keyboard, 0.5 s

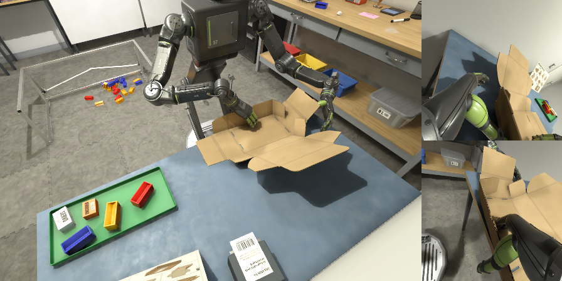R 123 736 798, -2 98 20, 96 8 -27, 96, tips 15 -8 123, 21 105 124, 4 106 125, -12 107 122, -28 104 102. L 425 685 743, -90 22 -38, -41 -13 90, 96, tips 15 24 116, 21 -118 117, 4 -118 118, -12 -119 115, -28 -114 95. Base. Camera 760, -3 74 67, 100 4 0

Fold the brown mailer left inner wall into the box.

R> a3 s7 q7 x1 thumb 1 0 0 L> a16 r6 s41 i3 e6 j7
